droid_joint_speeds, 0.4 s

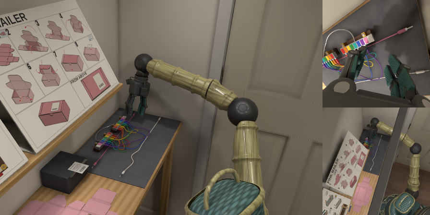R joints 146 33 38 67 -32 -95 31, 802 -338 71, -3 23 -97, -24 -94 -22, 54. Torso joints 97. Base. Camera -118 454 763, 60 -64 -48, -70 -71 6

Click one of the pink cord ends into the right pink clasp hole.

[-0.01, -0.27, -0.32, -0.18, 0.00, 0.05, 1.01, 0.52, 0.002, 0.000, 0.000, 0.000]
